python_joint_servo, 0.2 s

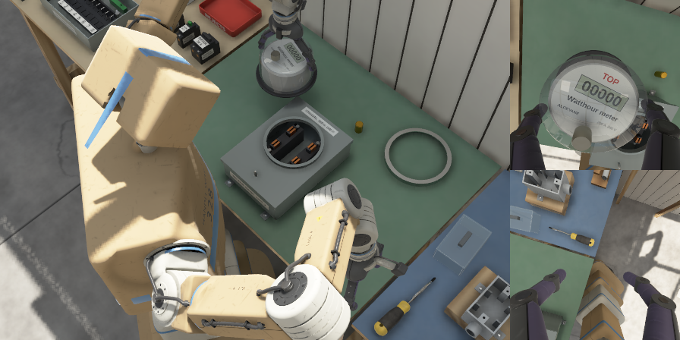R joints 141 30 -125 119 -71 26 -55, 367 -278 272, 12 -12 -98, -71 -71 0, 84, tips 0 -51 146, 0 50 147. L joints 127 50 -126 103 -78 19 -86, 381 393 202, 1 1 -100, 71 -70 0, 126, tips 0 76 145, 0 -78 144. Torso joints 535. Base. Camera 128 -659 1439, 6 51 -86, 97 -23 -6
right.servo_j([2.460, 0.527, -2.176, 2.079, -1.238, 0.449, -0.958])
right.gripper.move(0.084)
right.move_thumb(0.000, -0.051, 0.146)
right.move_index(0.000, 0.050, 0.147)
left.servo_j([2.216, 0.877, -2.203, 1.805, -1.363, 0.332, -1.508])
left.gripper.move(0.126)
left.move_thumb(0.000, 0.076, 0.145)
left.move_index(0.000, -0.078, 0.144)
torso.move(0.535)
base.move(0.000, 0.000, 0.000)

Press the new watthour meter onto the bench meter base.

right.servo_j([2.458, 0.527, -2.176, 2.081, -1.237, 0.446, -0.955])
right.move_index(0.000, 0.051, 0.146)
left.servo_j([2.235, 0.780, -2.164, 1.929, -1.308, 0.375, -1.213])
left.gripper.move(0.122)
left.move_thumb(0.000, 0.029, 0.150)
left.move_index(0.000, -0.005, 0.145)
